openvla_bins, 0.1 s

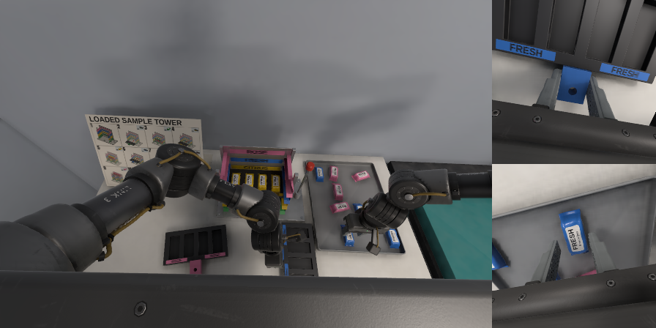R 369 238 709, 0 56 83, -100 -4 3, 42. L 107 302 690, 25 56 79, -5 82 -56, 36. Base. Head 1 56. Camera 771, 0 -56 -83

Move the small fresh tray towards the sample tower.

128 129 130 128 128 128 96 129 129 130 128 128 128 45 128 128 128 128 128
